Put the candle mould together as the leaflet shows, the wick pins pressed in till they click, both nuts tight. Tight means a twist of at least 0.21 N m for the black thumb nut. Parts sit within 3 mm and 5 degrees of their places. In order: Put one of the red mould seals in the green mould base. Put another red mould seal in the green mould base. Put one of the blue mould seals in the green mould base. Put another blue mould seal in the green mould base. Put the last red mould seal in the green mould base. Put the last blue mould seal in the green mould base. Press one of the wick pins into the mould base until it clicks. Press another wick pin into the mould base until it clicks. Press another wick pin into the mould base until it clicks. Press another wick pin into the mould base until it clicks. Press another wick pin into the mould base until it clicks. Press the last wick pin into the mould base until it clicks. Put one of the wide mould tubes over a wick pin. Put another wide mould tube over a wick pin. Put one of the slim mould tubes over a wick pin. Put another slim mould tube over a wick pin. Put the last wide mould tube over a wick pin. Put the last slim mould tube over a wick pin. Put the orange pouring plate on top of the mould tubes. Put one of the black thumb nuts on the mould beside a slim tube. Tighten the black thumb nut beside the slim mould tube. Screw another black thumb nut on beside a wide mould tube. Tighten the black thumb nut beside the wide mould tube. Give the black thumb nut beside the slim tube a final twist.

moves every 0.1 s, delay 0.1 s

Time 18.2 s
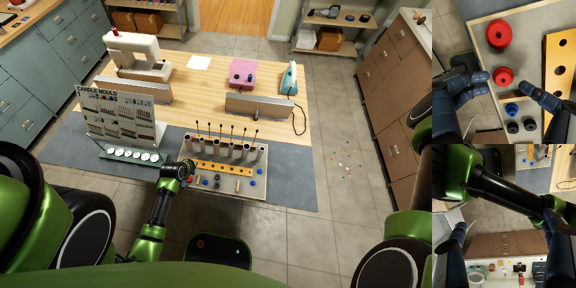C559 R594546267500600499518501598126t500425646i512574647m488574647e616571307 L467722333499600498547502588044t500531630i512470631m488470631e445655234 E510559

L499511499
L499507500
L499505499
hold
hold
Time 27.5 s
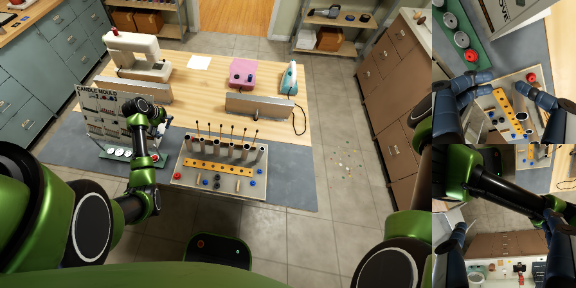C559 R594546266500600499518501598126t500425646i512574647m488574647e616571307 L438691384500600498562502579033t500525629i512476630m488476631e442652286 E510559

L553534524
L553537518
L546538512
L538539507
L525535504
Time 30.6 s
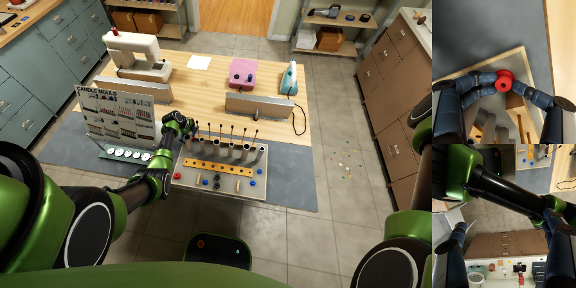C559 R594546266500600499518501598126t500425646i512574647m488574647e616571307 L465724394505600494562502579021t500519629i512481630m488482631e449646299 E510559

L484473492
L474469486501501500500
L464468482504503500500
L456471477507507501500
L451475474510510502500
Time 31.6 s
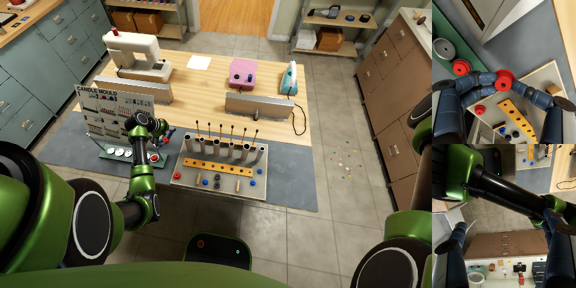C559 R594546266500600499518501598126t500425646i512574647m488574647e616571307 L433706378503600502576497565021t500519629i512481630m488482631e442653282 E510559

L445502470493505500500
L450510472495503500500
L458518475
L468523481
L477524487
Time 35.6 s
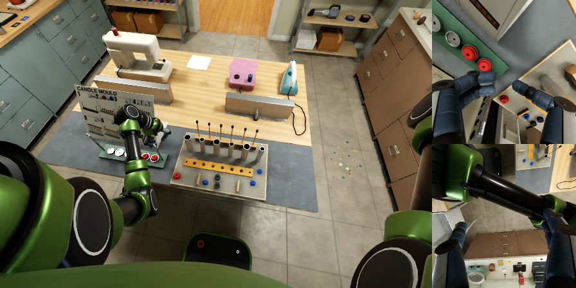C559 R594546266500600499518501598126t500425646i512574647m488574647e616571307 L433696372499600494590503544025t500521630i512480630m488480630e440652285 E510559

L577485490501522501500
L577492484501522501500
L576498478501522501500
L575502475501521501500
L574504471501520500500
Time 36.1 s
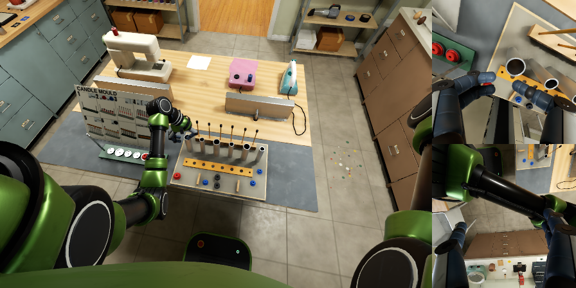C559 R594546266500600499518501598126t500425646i512574647m488574647e616571307 L465690369495600496599506513025t500521630i512480630m488480630e449652284 E510559

L573504469501519500500
L572504466501518500500
L571504464501517500500
L570505465501516500500
L571507469501515500500
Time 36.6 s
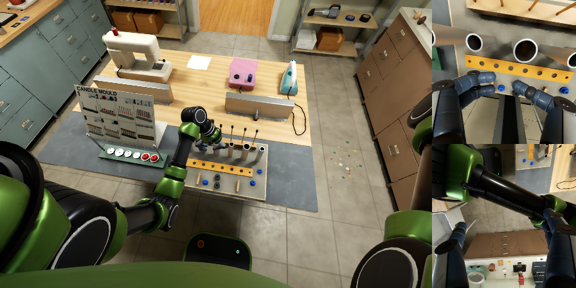C559 R594546266500600499518501598126t500425646i512574647m488574647e616571307 L497692356492600500599508485025t500521630i512480630m488480630e456654279 E510559

L573510475500514500500
L575512481500512500500
L576515486500511499500
L575517490501509499500
L571522492501506499500
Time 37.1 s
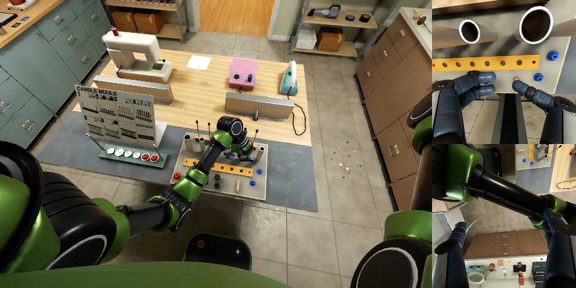C559 R594546266500600499518501598126t500425646i512574647m488574647e616571307 L528696346491600502593509465025t500521630i512480630m488480630e467651281 E510559

L564527494
L550532495
L536535497
L521533498
L510528499
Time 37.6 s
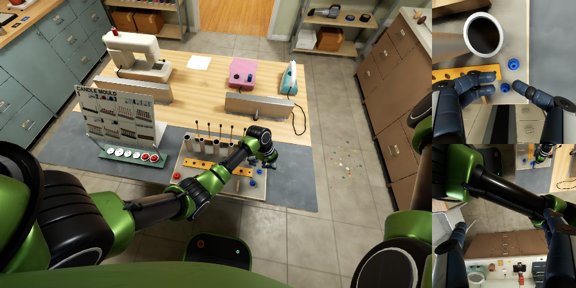C559 R594547266500600499518501598126t500425646i512574647m488574647e615571307 L554708343491600503591510460025t500521630i512480630m488480630e481645288 E510559

L503518500
hold
hold
hold
hold
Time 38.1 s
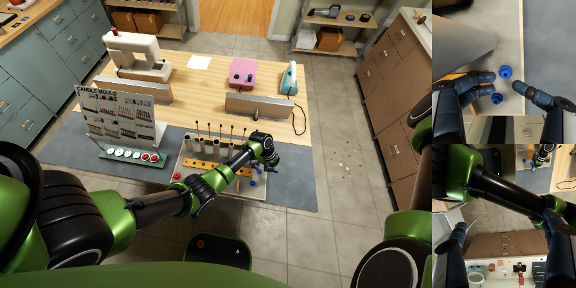C559 R594546266500600499518501598126t500425646i512574647m488574647e616571307 L557716343492600503591509461025t500521630i512480630m488480630e484643289 E510559

L499505499t500499499
L499511499t500496498i500502499m500502499
L499517499t500499499i500500501m500501500
L499520499t500498499i500501500m500502500
L499517499t500496498i500503499m500503499
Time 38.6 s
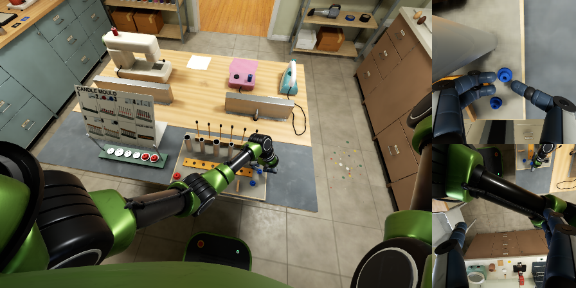C559 R594546266500600499518501598126t500425646i512574647m488574647e616571307 L557720343492600503592509461022t500519629i512480630m488481630e485642290 E510559

L499513499t500498501i500503500m500503500
L499506499t500497501i500504500m500504500
L499503499t500497502i500504501m500504501
Lt500496501i500504501m500504501
Lt500495500i500505500m500505500
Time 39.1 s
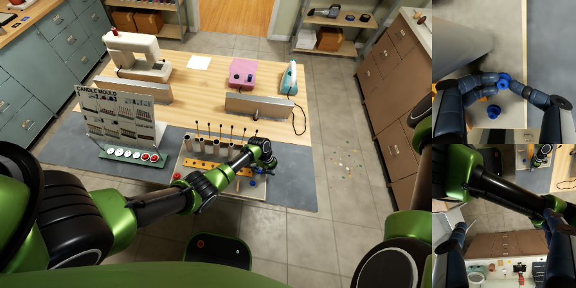C559 R594546266500600499518501598126t500425646i512574647m488574647e616571307 L557725343492600503592509461013t500515629i512485631m488485631e486641291 E510559

Lt500495500i500500499m500499500
Lt500498499i500501499m500502499
Lt500497497i500503498m500504498
Lt500496496i500506497m500506497
L497496499
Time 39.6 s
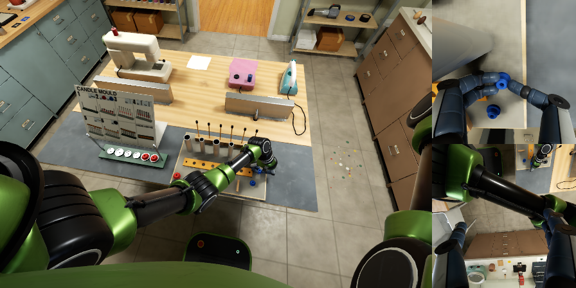C559 R594547266500600499518501598126t500425646i512574647m488574647e616571307 L557725343492600503592509461012t500514629i512485631m488485631e486641291 E510559

L497488499i500505498
L496476499
L493464500t500494497
L485456500500498500500
L474451502500496500500
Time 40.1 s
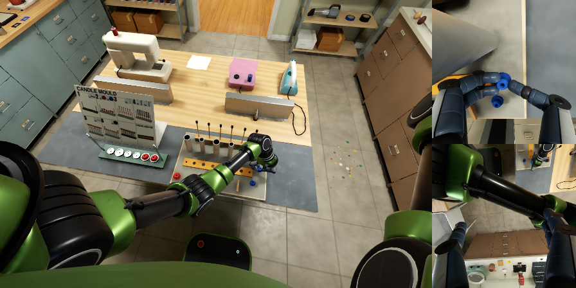C559 R594546266500600499518501598126t500425646i512574647m488574647e616571307 L556716343492600504592509461011t500514629i512486630m488486631e483643289 E510559

L459454504500493500500
L444459506500491500500
L432469507500489500500
L423479508499488500500
L419486509499487500500
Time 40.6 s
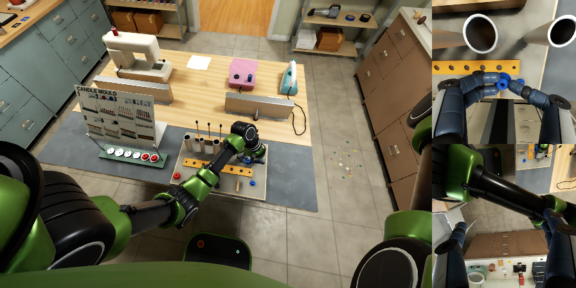C559 R594546266500600499518501598126t500425646i512574647m488574647e616571307 L536699346493600503596508472011t500514629i512486630m488486631e471650282 E510559

L417490510499487501500
L417490512500486501500
L417490514500485501500
L417489517500484501500
L418489521500484501500
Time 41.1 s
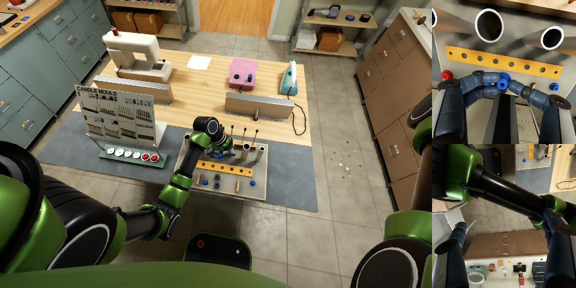C559 R594546266500600499518501598126t500425646i512574647m488574647e616571307 L502694351493600501599507491011t500514629i512486631m488486631e457655274 E510559

L420489526500484500500
L421491530500484500500
L422493533500484501500
L423495535500484501500
L422498533500484501500
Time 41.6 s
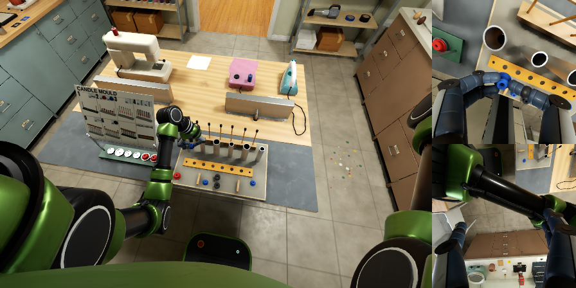C559 R594546266500600499518501598126t500425646i512574647m488574647e616571307 L469690363493600499599507515011t500514629i512486631m488486631e450655276 E510559

L421503529500484500500
L420509521500484500500
L419516512500485501500
L420522503500485501500
L421528494501486501500
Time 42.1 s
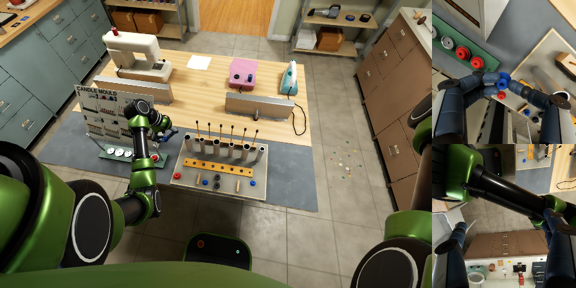C559 R594546266500600499518501598126t500425646i512574647m488574647e617571306 L436694373494600497593507537011t500514629i512486631m488486630e442652285 E510559

L425531488501487501500
L429534485501489501500
L437533485500492501500
L446530486
L457526489
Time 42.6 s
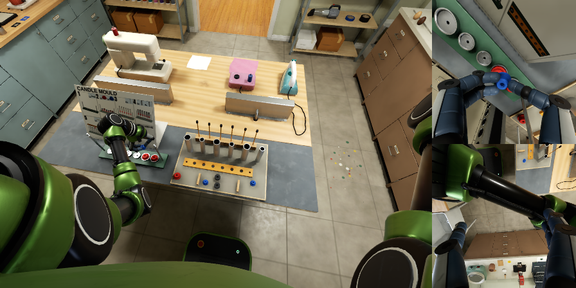C559 R594546266500600499518501598126t500425646i512574647m488574647e617571307 L406707369494600496585507552011t500514629i512486631m488486630e434651285 E510559

L468522491
L480517494
L490509496t500495498i500504498m500504498
Lt500496499i500503499m500503499
hold
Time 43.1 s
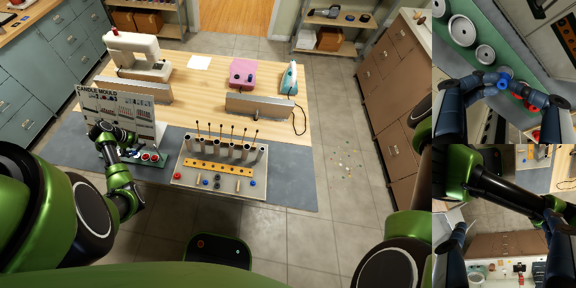C559 R594546266500600499518501598126t500425646i512574647m488574647e617571307 L395715366494600496585507552011t500514629i512486631m488486630e429650286 E510559

Lt500496498
hold
hold
hold
L501505499
L501510499
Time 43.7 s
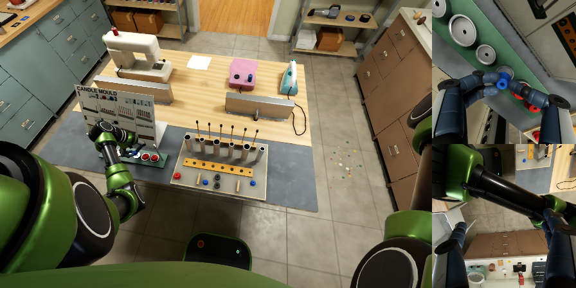C559 R594546266500600499518501598126t500425646i512574647m488574647e617571307 L395715366494600496585507552011t500514630i512486631m488486631e429650286 E510559

L501513499
L501513500
L501511500
L500508499
L500505499
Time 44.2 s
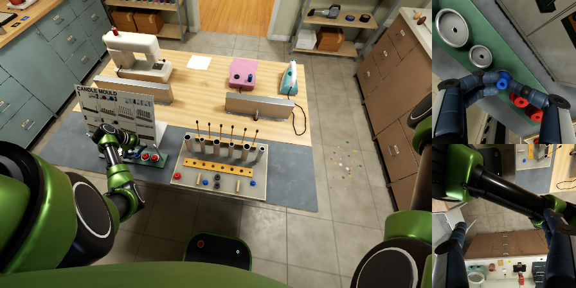C559 R594546266500600499518501598126t500425646i512574647m488574647e617571307 L395721366494600496585507552011t500514630i512486631m488486631e429649286 E510559

L500503499
L500502499
Li500504497m500504498
Lt500496498i500505497
hold
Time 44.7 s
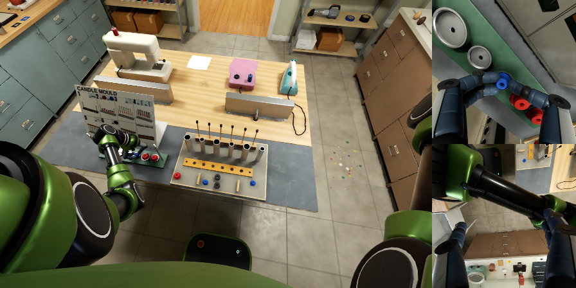C559 R594546266500600499518501598126t500425646i512574647m488574647e616571307 L395721367494600496585507552011t500514629i512485631m488486631e428649287 E510559

Lt500495498m500505498
hold
Lt500498499i500503499m500502499
Lt500500499i500501500m500501500
Lt500502500i500498500m500498500
Lt500503500i500497500m500497500
L500498499t500505501i500495500m500495500
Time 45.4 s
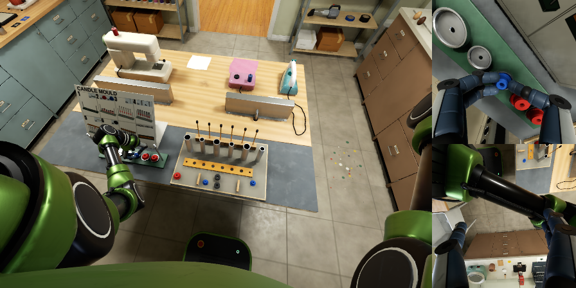C559 R594546266500600499518501598126t500425646i512574647m488574647e616571307 L395721366494600496585507552012t500514629i512485631m488486631e428649287 E510559

L500493499t500507501i500495500m500495500
L503484499t500508502i500497500
L506474501t500504501
L515467503
L527463507t500499500
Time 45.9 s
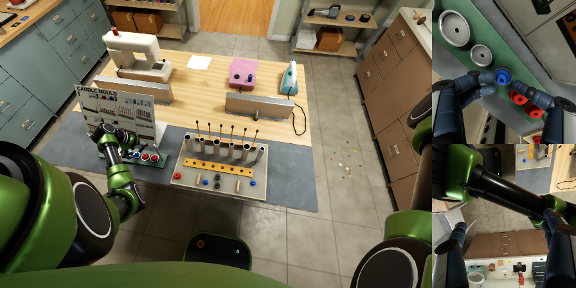C559 R594546266500600499518501598126t500425646i512574647m488574647e617571307 L396717366494600496585507552025t500522630i512480631m488480631e429650286 E510559

L542462512
L554461516500500499500
L562463517500501499500
L567465517
L571469512500502499500
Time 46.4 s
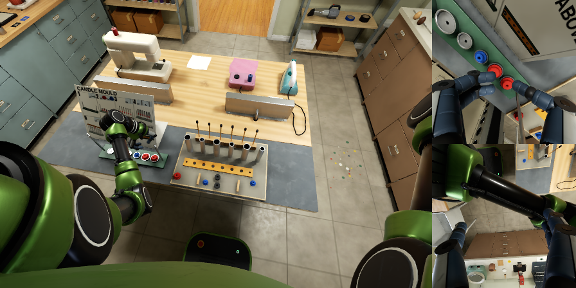C559 R594546266500600499518501598126t500425646i512574647m488574647e616571307 L413701372494600496585507552024t500521629i512480631m488480631e435651285 E510559

L574472506501502499500
L575478497501503499500
L575484488501503499500
L574491479500503498500
L573497471500504498500
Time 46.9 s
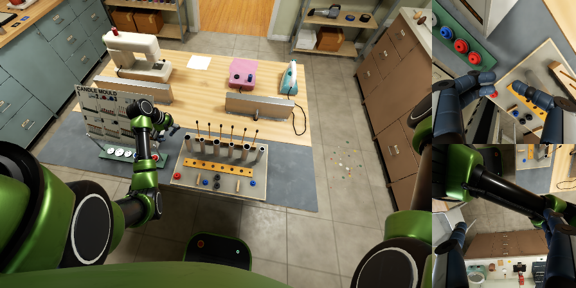C559 R594546266500600499518501598126t500425646i512574647m488574647e616571307 L444691374494600497587507549024t500521629i512480631m488480631e444653283 E510559

L572502466500504498500
L571506464501505498500
L570509464501505498500
L569511464501505498500
L569513464500505498500
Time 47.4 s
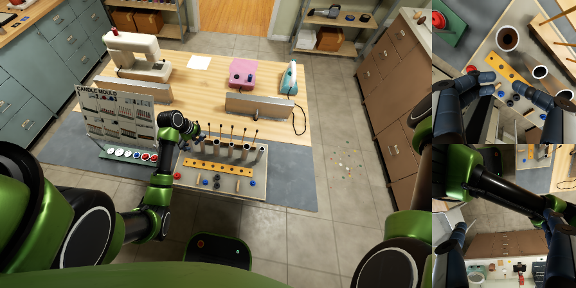C559 R594546266500600499518501598126t500425646i512574647m488574647e616571307 L476691361495600498590505544024t500521629i512480631m488480631e451656271 E510559

L569516464500505498500
L568519465500505498500
L568521467501506498500
L568522468501506498500
L568524469500506498500
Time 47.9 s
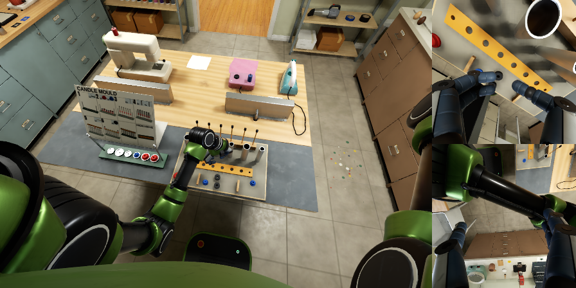C559 R594546266500600499518501598126t500425646i512574647m488574647e616571307 L505698346496600499593504537024t500521629i512480631m488480631e453657264 E510559

L567525471500505498500
L564525473500504498500
L558524476500503498500
L550522479
L541518483
